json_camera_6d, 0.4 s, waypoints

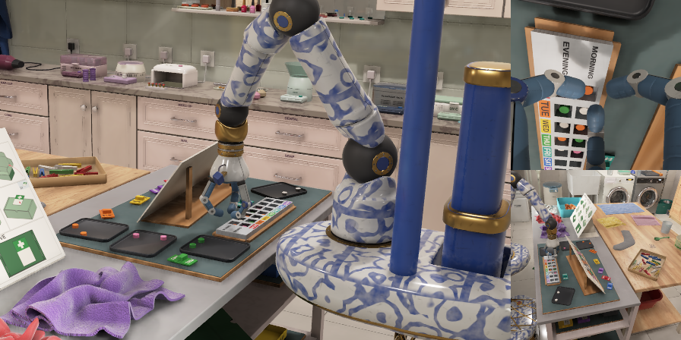R -63 107 1717, -4 96 26, -71 -21 67, 23, tips 0 -20 133, 17 10 132, -17 10 133. Base. Camera 608, 4 -96 -26
{"arm": {"position": [-0.063, 0.107, 1.717], "rotation": [-0.701, 0.158, -0.696, -0.712, -0.212, 0.669], "gripper": 0.023, "thumb": [0.000, -0.020, 0.133], "index": [0.017, 0.010, 0.132], "middle": [-0.017, 0.010, 0.133]}, "base": [0.000, 0.000, 0.000]}

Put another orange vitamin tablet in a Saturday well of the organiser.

{"arm": {"position": [-0.187, 0.127, 1.605], "rotation": [-0.562, 0.183, -0.807, -0.826, -0.181, 0.534], "gripper": 0.023, "thumb": [0.000, -0.019, 0.132], "index": [0.018, 0.010, 0.132], "middle": [-0.017, 0.010, 0.133]}, "base": [0.000, 0.000, 0.000]}
